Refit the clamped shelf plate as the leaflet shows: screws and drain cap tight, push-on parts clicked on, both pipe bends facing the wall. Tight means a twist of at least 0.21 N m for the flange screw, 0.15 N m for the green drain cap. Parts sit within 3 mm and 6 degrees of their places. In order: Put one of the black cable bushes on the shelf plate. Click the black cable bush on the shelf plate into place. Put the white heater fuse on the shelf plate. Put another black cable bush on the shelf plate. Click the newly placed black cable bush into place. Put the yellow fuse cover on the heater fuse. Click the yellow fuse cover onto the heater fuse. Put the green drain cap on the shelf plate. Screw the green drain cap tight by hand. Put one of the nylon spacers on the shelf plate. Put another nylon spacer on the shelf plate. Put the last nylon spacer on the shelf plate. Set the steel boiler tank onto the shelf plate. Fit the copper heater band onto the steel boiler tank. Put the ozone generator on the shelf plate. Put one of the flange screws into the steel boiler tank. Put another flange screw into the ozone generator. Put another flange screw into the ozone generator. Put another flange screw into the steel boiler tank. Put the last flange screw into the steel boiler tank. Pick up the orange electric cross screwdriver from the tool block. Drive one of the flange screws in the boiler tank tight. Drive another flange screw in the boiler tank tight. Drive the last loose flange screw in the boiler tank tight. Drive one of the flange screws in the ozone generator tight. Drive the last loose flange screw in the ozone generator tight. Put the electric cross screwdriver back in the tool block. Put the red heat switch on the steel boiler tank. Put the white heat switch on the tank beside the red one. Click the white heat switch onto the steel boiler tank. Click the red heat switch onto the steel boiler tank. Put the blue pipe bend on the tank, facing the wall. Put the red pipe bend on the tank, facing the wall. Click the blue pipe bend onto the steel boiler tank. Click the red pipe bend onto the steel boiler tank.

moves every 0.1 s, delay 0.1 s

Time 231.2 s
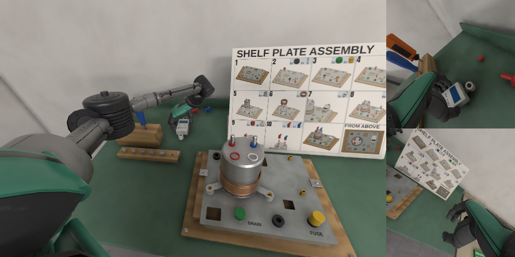C540 R618539258501600499523500597031t515524624i524570626m506570625r490540566l478539559e608531161 L475611394500600499599500485044t516484624i521424625m504424625r487425621l472427609e445549328 E534533

L512477490500517500500
L513477489500519500500
L513476488500519500500
L513476488500519500500
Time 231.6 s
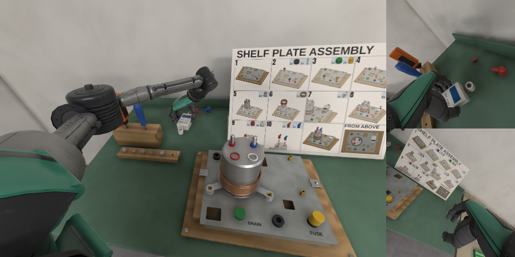C540 R618539258501600499523500597031t515524624i524570626m506570625r490540566l478539559e608531161 L480601390500600499593500463044t516484624i521424625m504424625r487425621l472427609e438545328 E534533

L513477488500519500500
L514477488500518500500
L514477488499518500500
L513476489499519500500
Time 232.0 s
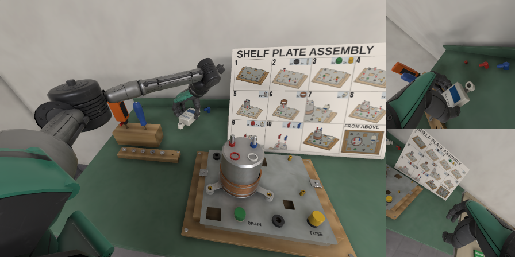C540 R618539258501600499523500597031t515524624i524570626m506570625r490540566l478539559e608531161 L486592385500600500579500439044t516484624i521424625m504424625r487425621l472427609e433542327 E534533

L513477488500519500500t500470492m500508498r501504499l501501500e490489498
L514478488500518500500
L515480487500519500500
L516482486500519499500
